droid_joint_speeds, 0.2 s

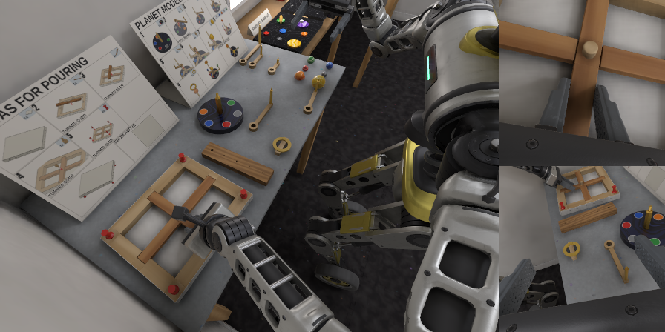R joints 19 46 14 127 -74 88 -25, 362 -190 263, 26 85 -46, 95 -30 -1, 110. L joints 69 79 -93 108 -126 31 36, 493 359 28, 64 -14 -75, -21 -98 0, 27. Torso joints 371. Base. Camera 279 489 604, 22 -50 -84, -93 -36 -2

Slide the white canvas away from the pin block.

[0.00, 0.00, 0.00, 0.01, 0.00, 0.00, 0.00, 0.00, -0.04, 0.13, 0.01, 0.14, -0.07, -0.01, 0.05, 1.00, 0.000, 0.000, 0.000, 0.00]
